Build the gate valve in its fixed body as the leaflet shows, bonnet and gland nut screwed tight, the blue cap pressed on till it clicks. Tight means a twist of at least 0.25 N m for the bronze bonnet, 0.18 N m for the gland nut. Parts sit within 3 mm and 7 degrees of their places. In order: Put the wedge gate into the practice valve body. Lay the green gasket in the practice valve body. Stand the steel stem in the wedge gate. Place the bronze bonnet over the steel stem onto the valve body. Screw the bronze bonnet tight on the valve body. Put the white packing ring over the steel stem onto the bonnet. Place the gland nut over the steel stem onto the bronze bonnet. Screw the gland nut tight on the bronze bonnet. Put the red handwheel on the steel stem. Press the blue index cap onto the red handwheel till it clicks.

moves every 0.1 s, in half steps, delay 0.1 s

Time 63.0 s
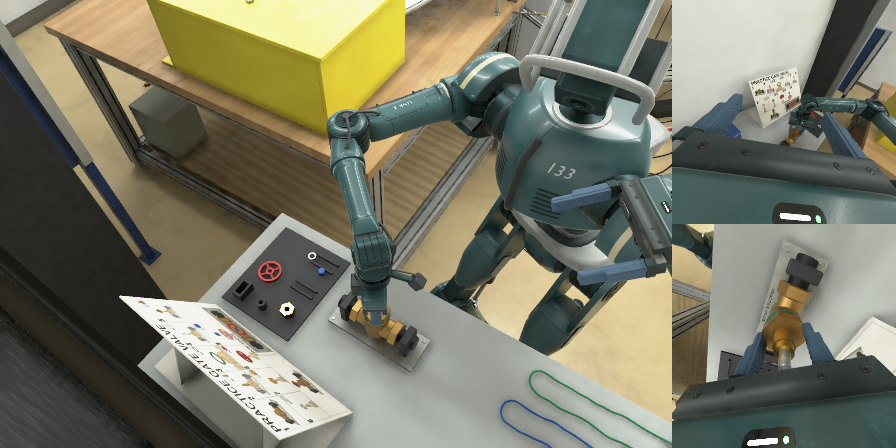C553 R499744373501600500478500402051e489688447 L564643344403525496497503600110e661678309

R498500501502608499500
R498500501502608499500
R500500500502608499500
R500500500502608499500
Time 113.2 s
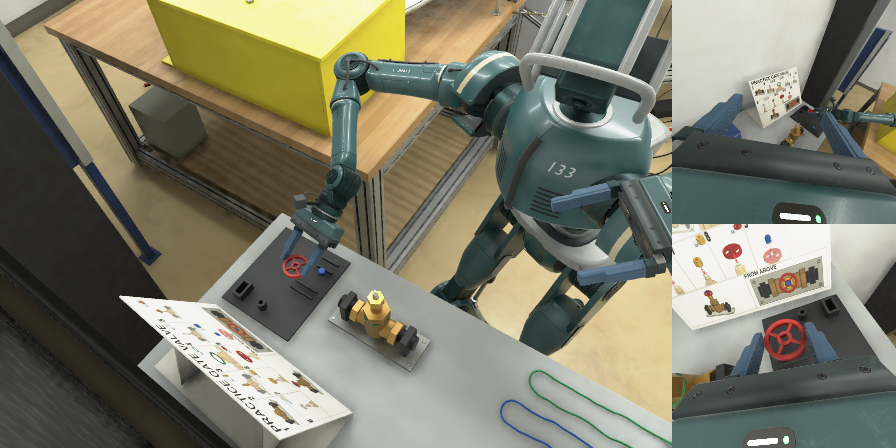C553 R457737397444559442428500569057e490692502 L564643344403525496497503600110e661678309

R570434455500508500500
R570436455500506500500
R572442454500506500500
R577450450500508500500e482472412
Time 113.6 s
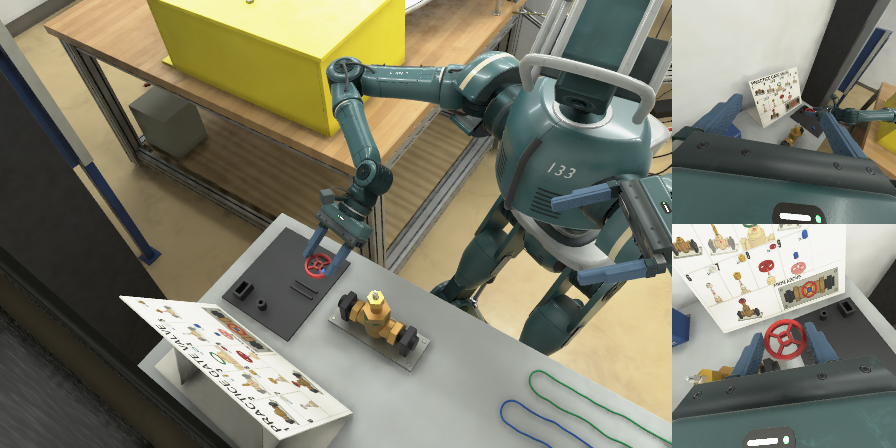C553 R472723388441559445431500573057e486687489 L564643344403525496497503600110e661678309

R583462448500508500500
R584474447500506500500
R579490449500506500500
R568502456500506500500
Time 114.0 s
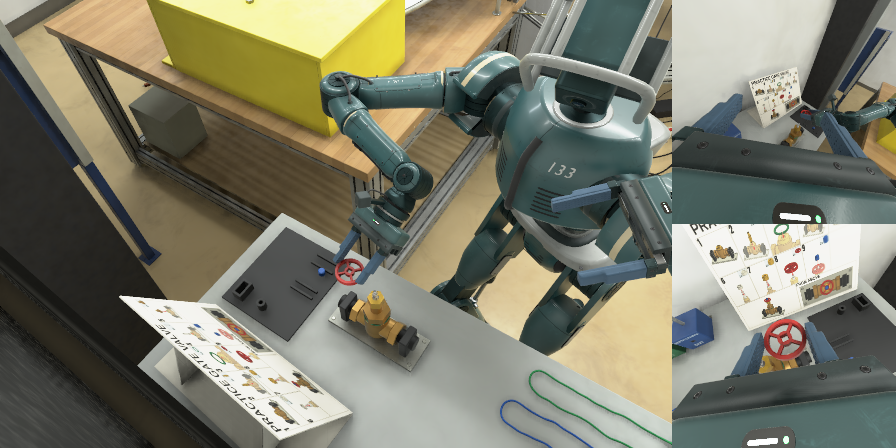C553 R490715377438559448435500576057e484684466 L564643344403525496497503600110e661678309

R543522472e507506441
R517532489
R502524499
hold
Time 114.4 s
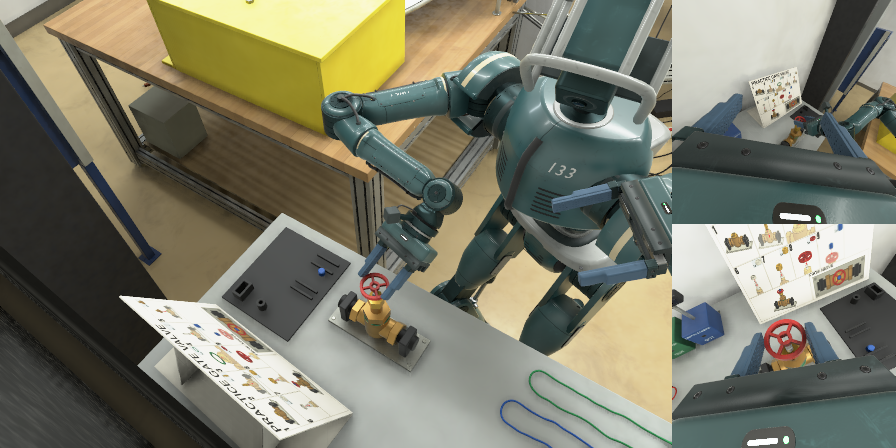C553 R498719372437559449437500578057e485685458 L564643344403525496497503600110e661678309

hold
hold
hold
R500504500
